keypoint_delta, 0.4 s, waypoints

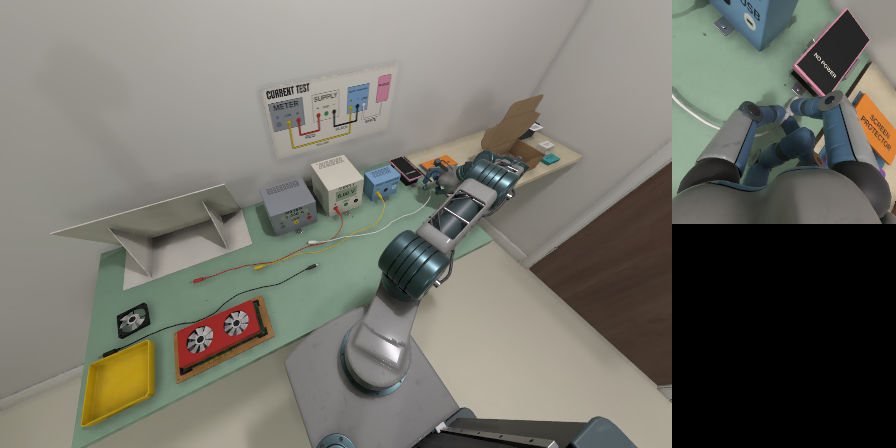R 388 681 744, -40 80 45, 86 15 49, 0, tips 0 -10 158, 25 0 156, 0 8 156, 23 0 98. Base. Head -28 51. Camera 737, 0 78 62, 100 0 0

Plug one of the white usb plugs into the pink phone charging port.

R497500501501499504501498504t500510495i500500500m500486492r500500500 E501500
